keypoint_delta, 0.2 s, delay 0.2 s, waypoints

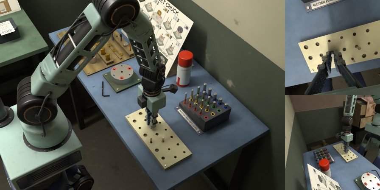R 28 1050 824, 0 100 2, 53 1 -85, 9. Base. Camera 1080, 0 74 68, 100 1 0

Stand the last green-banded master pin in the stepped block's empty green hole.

R503458501507500491497500507 B500500500
